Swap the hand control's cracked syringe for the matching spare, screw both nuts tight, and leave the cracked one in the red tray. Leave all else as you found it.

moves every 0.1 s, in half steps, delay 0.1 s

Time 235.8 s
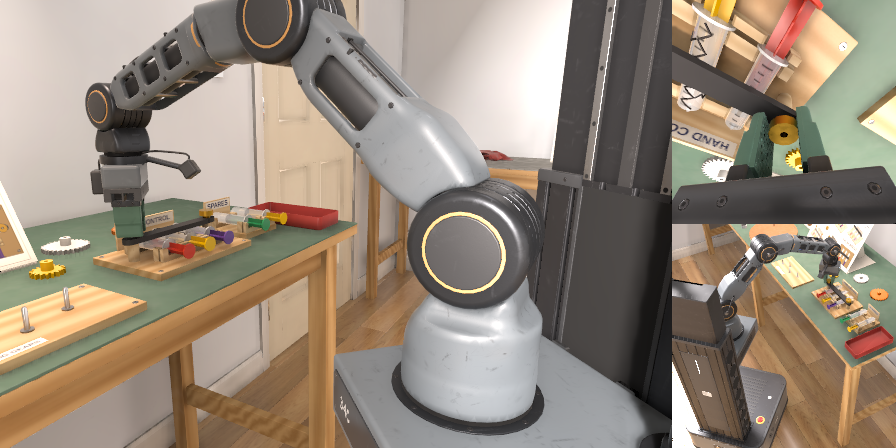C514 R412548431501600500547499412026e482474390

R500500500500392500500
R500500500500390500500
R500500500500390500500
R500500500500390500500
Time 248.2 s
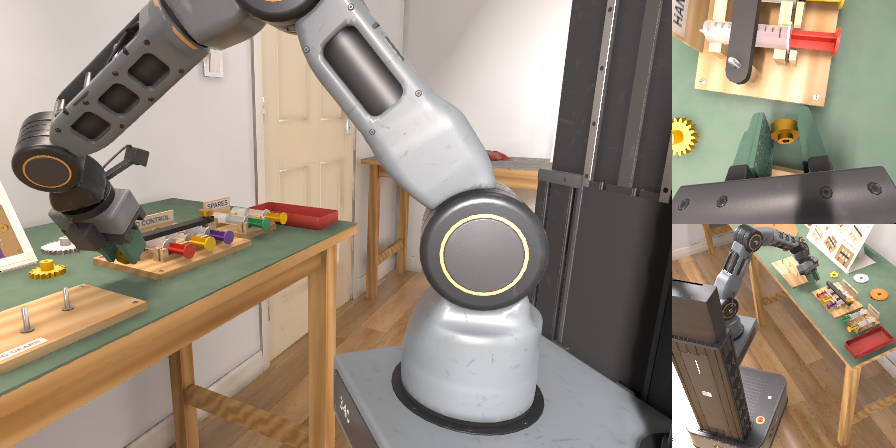C514 R421551413507576564600499490026e486464369

R551502472533454500500
R553504472532454504500
R553504472531454506500
R551504472531456508500
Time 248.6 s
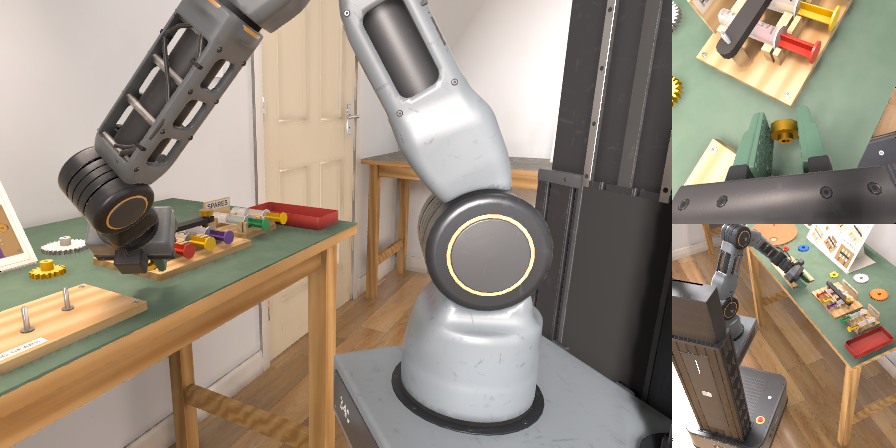C514 R432551407480559578597500524026e497457364

R543510476527462507500
R534516482521470507500
R518526488513482505500
R505530495505492503500
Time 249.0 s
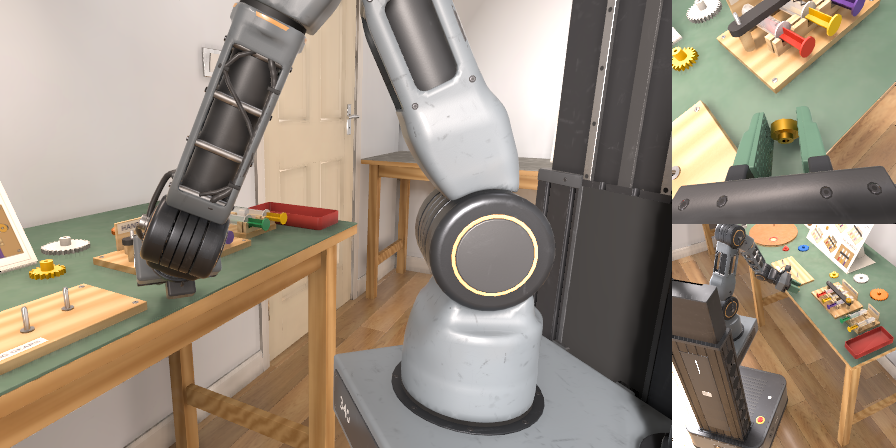C514 R439554403461546580590500545026e500456362

R500522500
hold
hold
hold
R500500500
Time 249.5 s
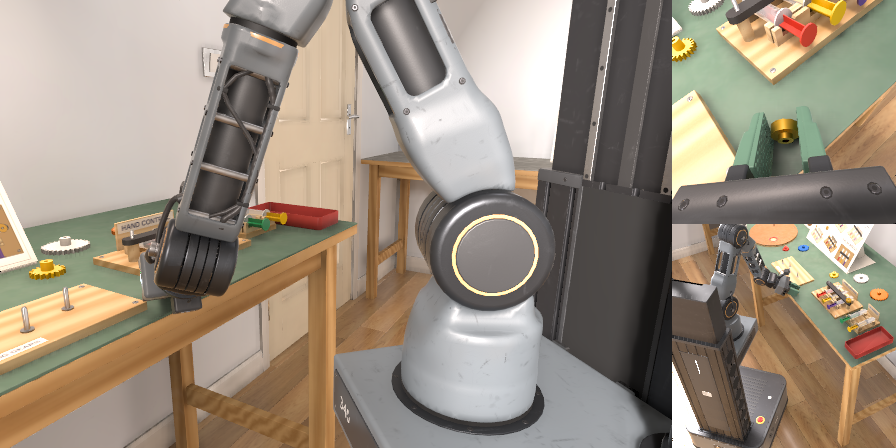C514 R439557403459544579589500546026e496458362

R500504500
R500506500
R500506500
R500506500
R500500500
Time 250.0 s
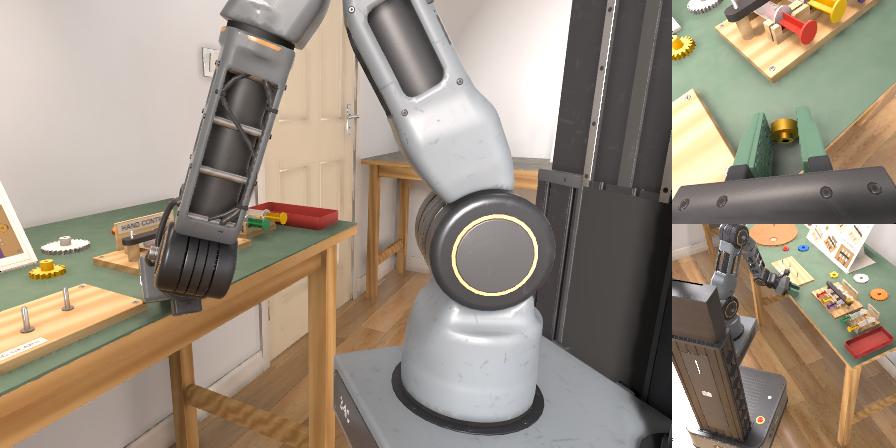C514 R439558403459544580589500546026e494459362

hold
hold
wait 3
R500500500500500500513
hold
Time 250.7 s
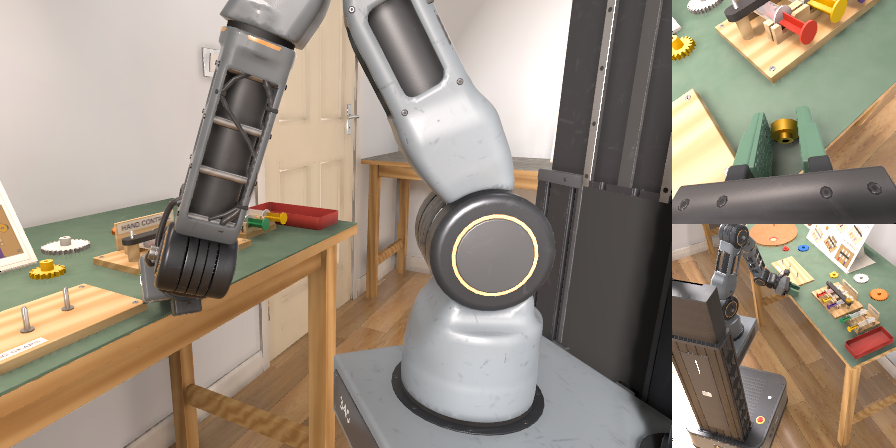C514 R439558403459544580589500546026e495458362

hold
hold
hold
hold
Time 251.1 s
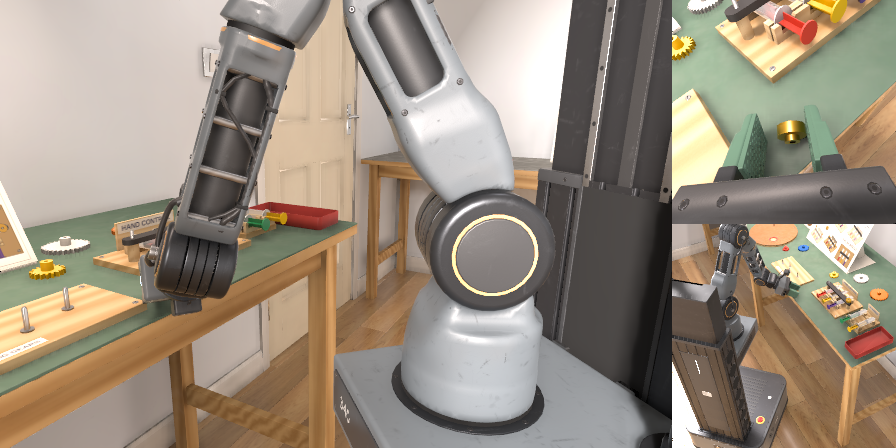C514 R439558403459544579589500546039e495458362

hold
hold
hold
hold
